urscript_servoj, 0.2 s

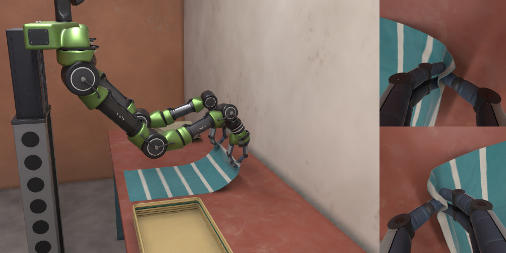R joints -10 37 75 -9 -79 -160, 707 -121 912, -10 6 -99, -98 17 11, 0, tips 0 -6 145, 12 4 147, -12 3 146. L joints -8 36 76 -9 -80 -162, 707 136 913, -10 -5 -99, 98 17 -11, 0, tips 0 6 142, 12 -4 145, -12 -5 145. Torso joints 588. Base. Camera 125 -1623 1539, 23 93 -28, 97 -24 0
servoj([-0.1711, 0.6387, 1.3148, -0.1634, -1.3852, -2.7995]) # right
rq_move(255) # right
set_thumb([0.000, -0.006, 0.145]) # right
set_index([0.012, 0.004, 0.147]) # right
set_middle([-0.012, 0.003, 0.146]) # right
servoj([-0.1464, 0.6318, 1.3284, -0.1525, -1.3877, -2.8256]) # left
rq_move(255) # left
set_thumb([0.000, 0.006, 0.142]) # left
set_index([0.012, -0.004, 0.145]) # left
set_middle([-0.012, -0.005, 0.145]) # left
set_torso([0.588])
set_base([0.000, 0.000, 0.0000])

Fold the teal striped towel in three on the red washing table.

servoj([-0.1773, 0.6006, 1.4060, -0.1777, -1.4147, -2.8047]) # right
set_thumb([0.000, 0.017, 0.132]) # right
set_index([0.012, -0.016, 0.136]) # right
set_middle([-0.012, -0.015, 0.136]) # right
servoj([-0.1502, 0.5924, 1.4187, -0.1610, -1.4136, -2.8298]) # left
set_thumb([0.000, -0.010, 0.133]) # left
set_index([0.012, 0.009, 0.138]) # left
set_middle([-0.012, 0.009, 0.138]) # left
